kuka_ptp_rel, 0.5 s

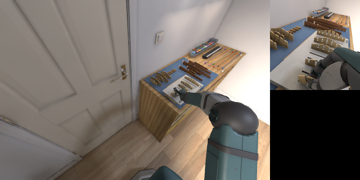R joints -38 49 90 -4 47, 592 455 875, -5 52 -85, 100 3 -4, 0, tips 15 40 125, 21 54 126, 5 55 125. Torso joints 613. Base. Head 52 49. Camera -11 234 1562, 41 52 -75, 78 -62 0

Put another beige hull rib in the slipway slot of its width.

PTP_REL {A1 -0.45, A2 0.89, A3 -0.87, A4 -0.81, A5 0.61}
GRIP(0.5)
